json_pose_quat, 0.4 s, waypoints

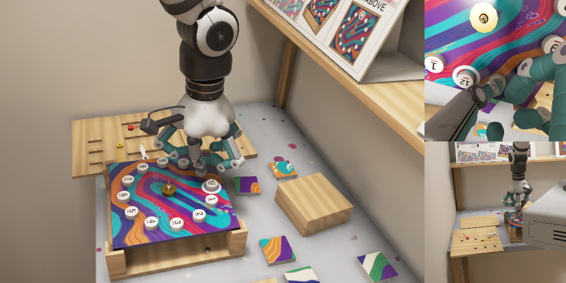R 415 -326 88, 0 0 -100, 100 2 0, 22, tips 0 2 145, 26 -8 109, 16 22 108, -16 22 108, -26 -9 109. Base. Camera -54 -497 510, 77 25 -59, 35 -94 5
{"arm": {"position": [0.415, -0.326, 0.088], "rotation": [0.000, -0.698, -0.716, 0.001], "gripper": 0.022, "thumb": [0.000, 0.002, 0.145], "index": [0.026, -0.008, 0.109], "middle": [0.016, 0.022, 0.108], "ring": [-0.016, 0.022, 0.108], "little": [-0.026, -0.009, 0.109]}, "base": [0.000, 0.000, 0.000]}

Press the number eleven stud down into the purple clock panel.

{"arm": {"position": [0.415, -0.326, 0.082], "rotation": [0.000, -0.699, -0.716, -0.001], "gripper": 0.021, "thumb": [0.000, 0.000, 0.146], "middle": [0.016, 0.021, 0.108], "ring": [-0.016, 0.022, 0.109], "little": [-0.026, -0.009, 0.108]}}
